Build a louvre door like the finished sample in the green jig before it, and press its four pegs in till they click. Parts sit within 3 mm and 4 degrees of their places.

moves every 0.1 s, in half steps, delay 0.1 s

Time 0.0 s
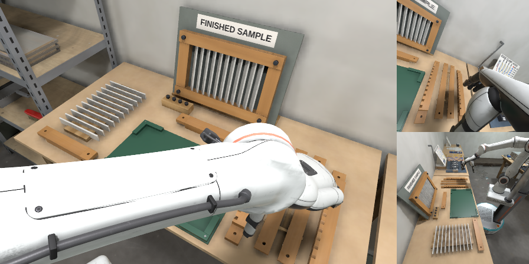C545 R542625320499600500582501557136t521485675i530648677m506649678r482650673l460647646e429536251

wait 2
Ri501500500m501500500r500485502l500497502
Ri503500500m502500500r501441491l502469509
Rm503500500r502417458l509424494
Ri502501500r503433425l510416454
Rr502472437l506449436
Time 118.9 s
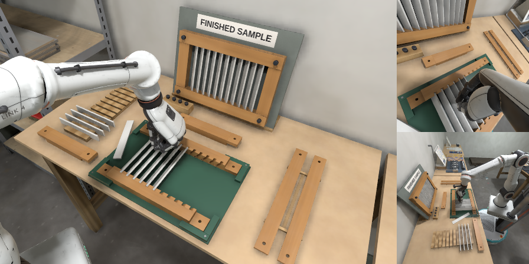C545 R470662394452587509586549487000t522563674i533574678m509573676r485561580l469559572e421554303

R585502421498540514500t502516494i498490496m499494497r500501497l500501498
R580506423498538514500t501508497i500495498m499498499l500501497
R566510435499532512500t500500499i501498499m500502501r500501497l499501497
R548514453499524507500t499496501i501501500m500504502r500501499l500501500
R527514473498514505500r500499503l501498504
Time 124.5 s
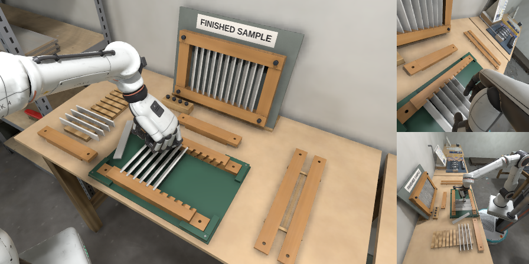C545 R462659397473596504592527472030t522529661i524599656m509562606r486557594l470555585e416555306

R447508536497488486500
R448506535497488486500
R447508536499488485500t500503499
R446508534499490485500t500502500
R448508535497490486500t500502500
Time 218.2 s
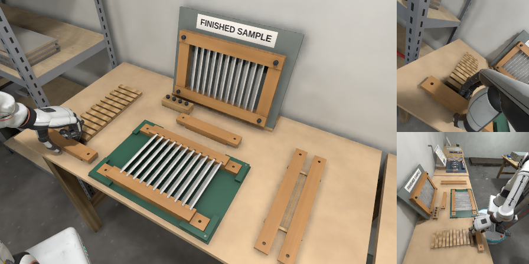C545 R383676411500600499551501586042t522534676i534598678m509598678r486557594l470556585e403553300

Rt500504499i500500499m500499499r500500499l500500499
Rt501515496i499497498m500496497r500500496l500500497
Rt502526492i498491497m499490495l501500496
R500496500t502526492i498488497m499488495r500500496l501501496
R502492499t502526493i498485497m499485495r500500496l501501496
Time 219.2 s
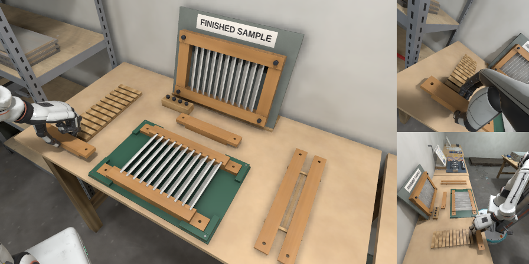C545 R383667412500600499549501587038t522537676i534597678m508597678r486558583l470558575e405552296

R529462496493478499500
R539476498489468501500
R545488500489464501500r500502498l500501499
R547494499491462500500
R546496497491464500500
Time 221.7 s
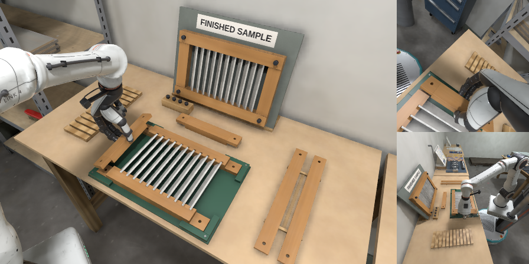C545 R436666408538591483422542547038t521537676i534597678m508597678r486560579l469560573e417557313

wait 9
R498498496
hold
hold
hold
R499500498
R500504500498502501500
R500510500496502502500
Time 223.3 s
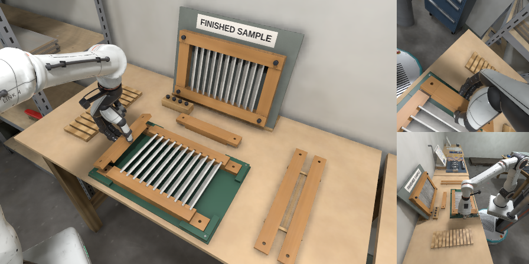C545 R436666408538591482422542547038t521537676i534597678m508597678r486560579l469560573e417557314

R501512497496500502500
R500508496496500502500
R497504495
R498502496499500503500
R500502496498500505500
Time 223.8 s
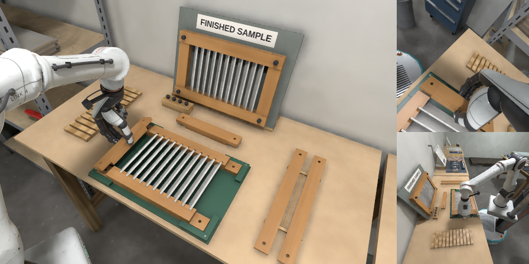C545 R436669407536591479422542547038t521537676i534597678m508597678r486560579l469560573e417558316

R504502495498500510500
R507504496502500513500
R509504495506500517500
R508502494510500520500
R510500493511500521500
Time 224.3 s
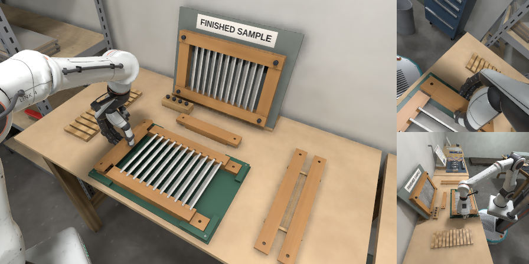C545 R436671407525595482418531547038t521537676i534597678m508597678r486560579l469560573e421559317

R510500493513500520500
R508504494511500517500
R506506495506500512500
R504506495505500511500
R504504495505500511500
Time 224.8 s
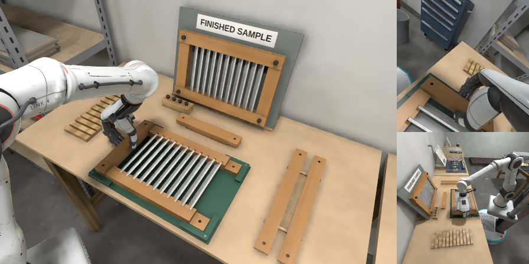C545 R438672407510599490414513549038t521537676i534597678m508597678r486560579l469560573e424559316

R504504494505500511500
R504504495505500511500
R503502496505500509500t502527492m500487495r499501500
R503502496504500507500
hold
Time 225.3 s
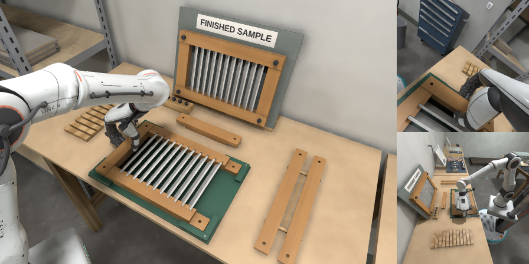C545 R438674406501600495413503550038t521537676i534597678m509597677r486561580l469560573e427560317

hold
hold
R499498498502500499500t501514497i499493498m500493498
Rt501500500i500500501m500499500
R498498496500500500500t500499500i500501500m500501500
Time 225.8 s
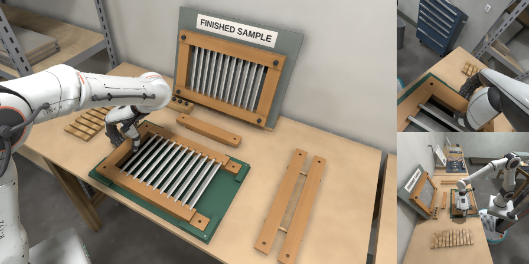C545 R438674406500600497413501550040t522536676i534597678m509597678r485561580l469560573e427559316

Rt500499500i500502500m500502500
Rt500499500i500502500m500502500
Rt500498500i500503500m500503500
Ri500502500
hold
Rt500499500m500501500r500498506l500500503
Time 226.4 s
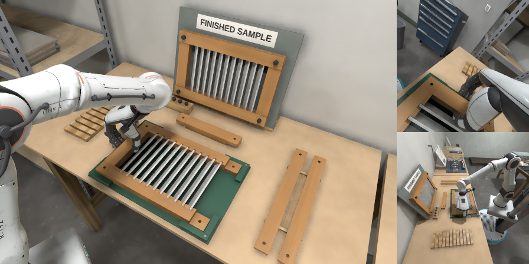C545 R438674406500600496413501550047t521533676i534601678m509601678r485561580l469560573e427559316

Rt500498500i500501500r500498505l501497507
Rr501496506l500498504
Rr500499507l501498506
Rr500499506l501499505
Rr500501505l501498504
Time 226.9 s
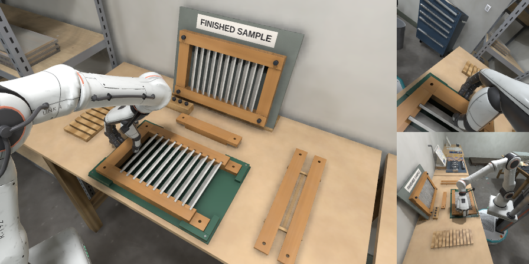C545 R438674406500600496413501550049t521531676i534602678m509602678r486557590l469556582e427559316

Rr500500503l501500502
R502496499t500498500i500502500m500502500l501500501
R502494499l501500501
R501484497
R501470497l500500501
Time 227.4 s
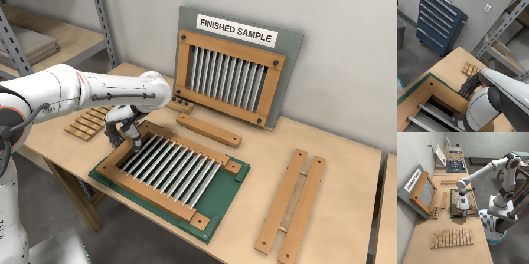C545 R438673406500600496413501550053t521530676i534604678m509604678r486557593l470556584e427559316

R502458499
R502454499
R501458497
R499468498
R499482498
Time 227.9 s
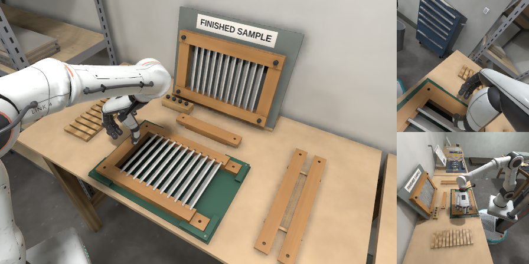C545 R439662407500600497413501550053t521529676i534604678m509604678r486557593l470556585e425558312

hold
hold
R501498497
hold
B500497500
B501490500
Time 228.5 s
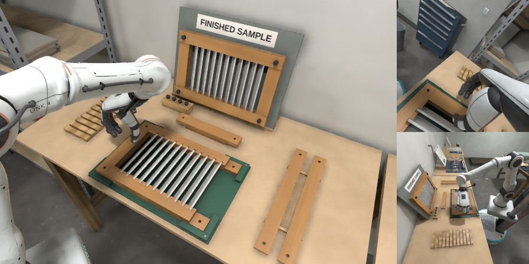C545 R439662406500600496413502550053t521529676i534604678m509604678r486557593l470556585e425558312

B503478500
B504467500
B505456500
B506448501
B507442501
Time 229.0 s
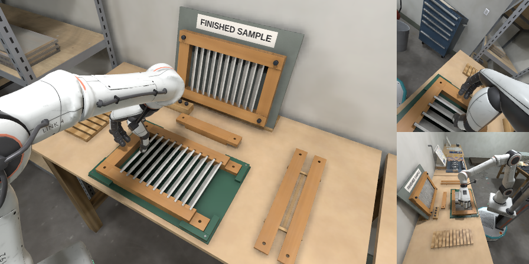C545 R451661392500600496413502550053t521529676i534604678m509604678r486557593l470556585e437558297

B508437500
B508435500
B508434501
B508437500
B508440500
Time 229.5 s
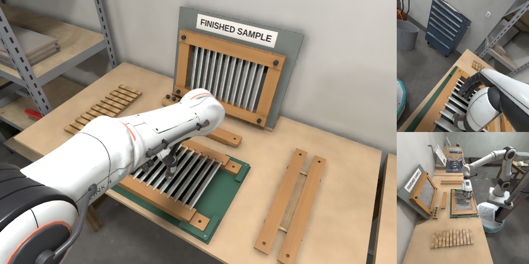C545 R475661366500600496413501550053t521529676i534604678m509604678r486557593l470556585e461558272

B507445500
B506453501
B504462500
B503474500
B502485500
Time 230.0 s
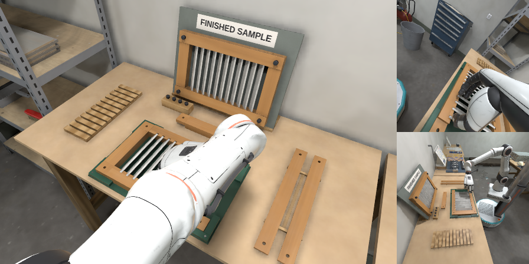C545 R490661348499600497413501550053t521529676i534604678m509604678r486557593l470556585e476558254

hold
hold
hold
hold
hold
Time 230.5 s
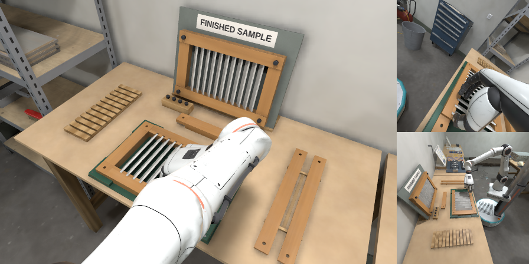C545 R491662348500600496413501550053t521529676i534604678m509604678r486557593l470556585e477558253

R503498510500506500500
R506500524500516500500
R510500546503528501500
R517500565504538500500
R521500581504546500500
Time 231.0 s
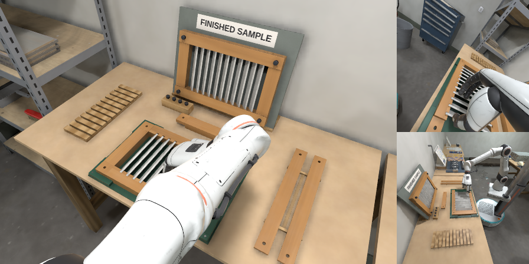C545 R493662357498600496424501565053t521529676i534604678m509604678r486557593l470556585e478559256

R521502590504552500500
R521502595506556499500
R522500592508554498500
R523498594507554496500
R521500595507556496500
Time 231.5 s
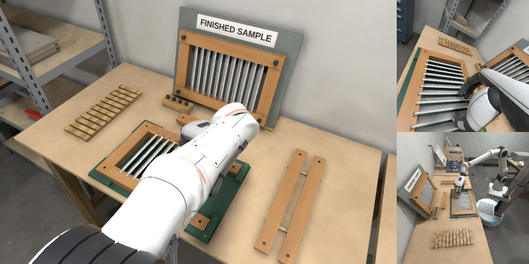C545 R499663383497600498465501594053t521529676i534604678m509604678r486557593l470556585e479563265

R519500589507552496500
R519498585509548495500
R518498583507546496500
R517498577507544496500
R516498575506542495500
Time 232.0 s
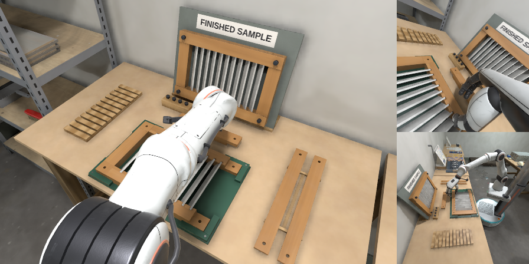C545 R504665406498600501509499600053t521529676i534604678m509604678r486557593l470556585e478570277

R515498573506542495500
R516500575504542495500
R515502569504540495500
R514506563504536495500
R510508546504526495500
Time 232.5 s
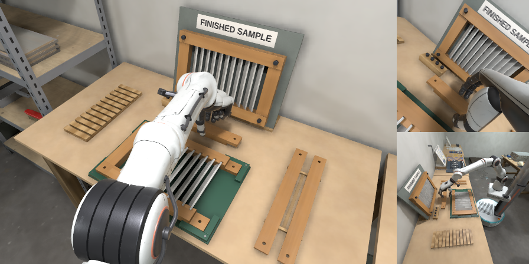C545 R508666425500600503545498589053t521529676i534604678m509604678r486557593l470556585e476583291

R506508526504516495500
R503502510503508496500
hold
R502498499501500497500
R501498497
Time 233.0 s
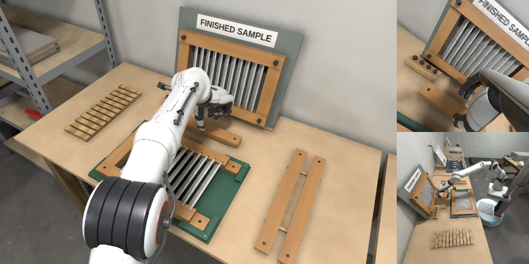C545 R509668429502600504552496585053t521529676i534604678m509604678r486557593l470556585e476587295

hold
hold
hold
R498502496
R497510495
R495518496
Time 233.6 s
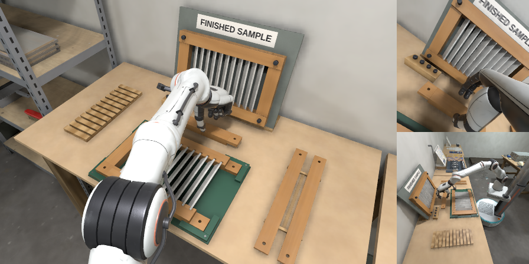C545 R509669429502600504552496586053t521529676i534604678m509604678r486557593l470556585e475587295

R495524496502500499500
R498524496
R500520496
R501512497
R499508498
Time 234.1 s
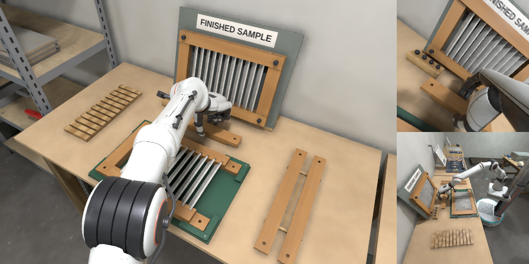C545 R509675429503600504552495586053t521529676i534604678m509604678r486557593l470556585e475588295

hold
hold
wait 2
Rt500502500i500497500m500497500
Rt500508500i500492500m500492500
Rt500511500i500488500m500488500
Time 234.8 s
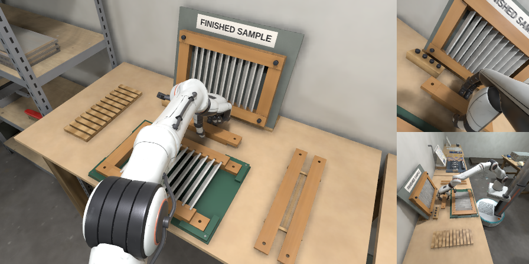C545 R509676429503600504552495586050t521531676i534602678m509602678r486557593l470556585e475588295

Rt500499500i500499500m500499500
Rt501505499i499499499m500499499r500500499l501500498
Rt502518496i499494498m499494497r500500496l501500496
Rt503528492i498487496m499488495
Rr500500496l501501496
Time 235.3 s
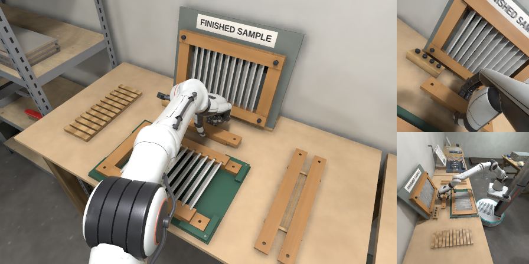C545 R509676429503600504552495586039t522537676i533597678m509597678r486557591l470556582e475588295

Rt502527492i498484496m500485495r500500496l501501496
R501492497r500501496
R501486497r500501496l500501497
R499472498m499486496r500501496l500501497
R498460496
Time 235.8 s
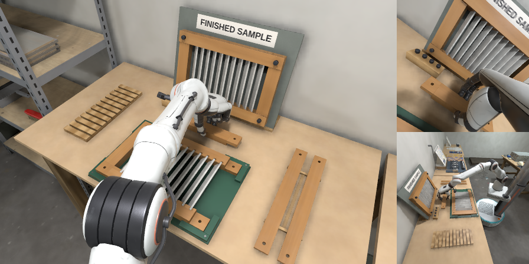C545 R509675429503600504552495586038t522537676i533596678m509596677r486558585l470557576e475588295

R500448491500496500500r499501497l500501497
R501444484502490499500
R504452469504482500500r499502498l500501498
R505466453507472501500
R507482447509470500500
